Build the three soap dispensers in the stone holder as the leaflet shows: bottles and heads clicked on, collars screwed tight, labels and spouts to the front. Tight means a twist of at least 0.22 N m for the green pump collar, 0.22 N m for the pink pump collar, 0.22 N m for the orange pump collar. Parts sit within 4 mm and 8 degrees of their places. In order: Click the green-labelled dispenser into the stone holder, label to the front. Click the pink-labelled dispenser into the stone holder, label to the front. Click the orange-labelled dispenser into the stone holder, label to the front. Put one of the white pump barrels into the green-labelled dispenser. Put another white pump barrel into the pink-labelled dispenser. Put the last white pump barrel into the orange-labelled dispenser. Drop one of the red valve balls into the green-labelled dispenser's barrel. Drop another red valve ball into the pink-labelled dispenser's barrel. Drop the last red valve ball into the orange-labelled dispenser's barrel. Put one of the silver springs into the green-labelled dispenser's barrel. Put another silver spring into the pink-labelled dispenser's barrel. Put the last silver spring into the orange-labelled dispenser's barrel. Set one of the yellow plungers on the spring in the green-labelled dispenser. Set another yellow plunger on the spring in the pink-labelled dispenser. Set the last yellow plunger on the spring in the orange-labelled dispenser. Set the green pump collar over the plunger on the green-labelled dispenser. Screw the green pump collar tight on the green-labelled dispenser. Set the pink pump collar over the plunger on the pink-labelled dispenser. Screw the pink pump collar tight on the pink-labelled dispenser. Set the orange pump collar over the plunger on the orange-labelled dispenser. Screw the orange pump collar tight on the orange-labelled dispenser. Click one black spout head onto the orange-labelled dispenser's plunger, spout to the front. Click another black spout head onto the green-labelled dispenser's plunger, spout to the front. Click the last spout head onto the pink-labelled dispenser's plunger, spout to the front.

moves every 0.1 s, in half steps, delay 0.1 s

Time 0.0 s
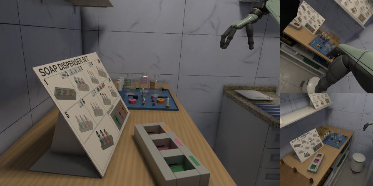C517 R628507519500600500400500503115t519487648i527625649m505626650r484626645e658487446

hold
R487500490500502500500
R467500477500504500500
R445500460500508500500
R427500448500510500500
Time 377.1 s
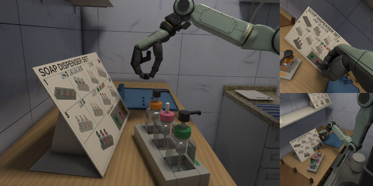C517 R508531436500600501400500492018t520537648i531575650m508574650r487550570e615497413

R506494453497462500500
R507494452499464499500
R507496452500464500500
R506494453500462500500
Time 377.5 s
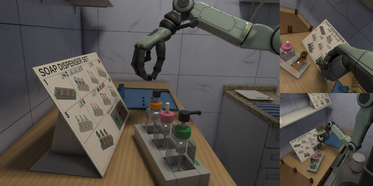C517 R509530425500600500407500464018t520537648i531575650m508574650r487550570e613497413

R506494453499462499500
R506494453499462499500
R507496452497462500500
R508494454497462500500
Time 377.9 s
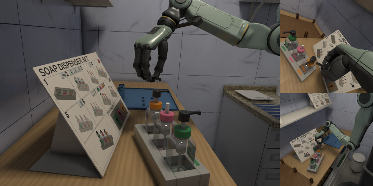C517 R511529415500600501421501439018t520537648i531575650m508574650r487550570e610496413

R508494454499462499500t500504500i499496499r500501499
R506494453500462500500
R506494453500464500500
R506494453499464499500t501506499m500496499
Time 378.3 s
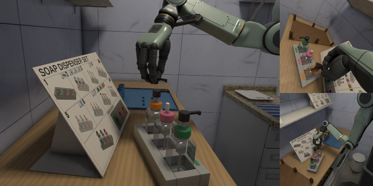C517 R512528404500600501442500418018t519537649i530574650m508574650r487551569e606496413

R507494452499462499500
R507494452499462499500
R507496452499462499500
R506496453499462501500
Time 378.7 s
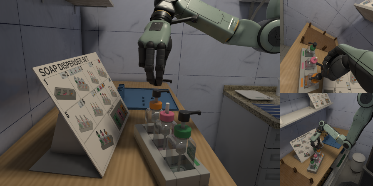C517 R514527394500600501468501405018t520537649i530574650m508573650r487551569e600494413

R507494455499464501500
R508500456499464499500
R505510459499464499500
R504522469500472500500
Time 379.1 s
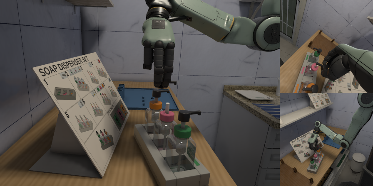C517 R516526384500600500496500400018t520537649i530574650m508573650r487551569e594493411

R502534482500486500500
R502530493
hold
hold
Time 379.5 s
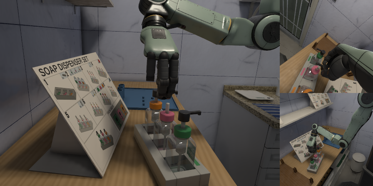C517 R516532379500600501509501400018t520537649i530574650m508573650r487551569e592492409

R501500501497500500500t500507498
R504500504492500500500
R507500507483498500500
R511500512476498498500
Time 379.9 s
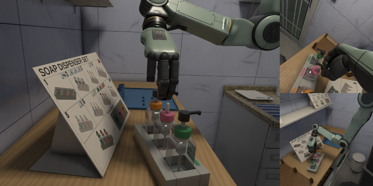C517 R516532379500600498509498400018t520537649i530574650m508573650r487551569e592492410

R512502516470498498500
R512508516468498498500
R508510514470498498500
R504510510476500498500
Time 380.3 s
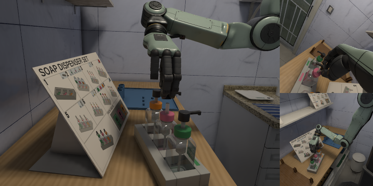C517 R519533381502597476511476403018t520537649i530574650m508573650r487551569e594493413

R501510507484500498500
R500510503
R500508500
R502506493500500500500
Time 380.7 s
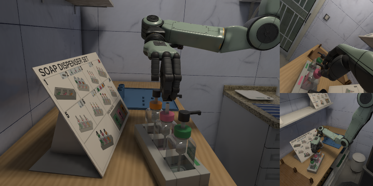C517 R520535382503593464511464407018t520537649i530574650m508573650r487551569e594493415

R503502489501500501500
R500500489513500502500
R502498490524500502500
R502498490530500502500
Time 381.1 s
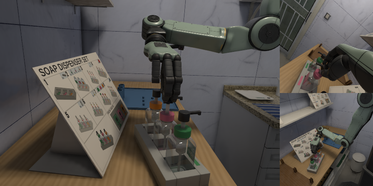C517 R520536381502595468511468406018t520537649i530574650m508573650r487551569e595493414

R500500492531500504500
R502502493530500505500
R502502493528500504500
R500500497517500503500
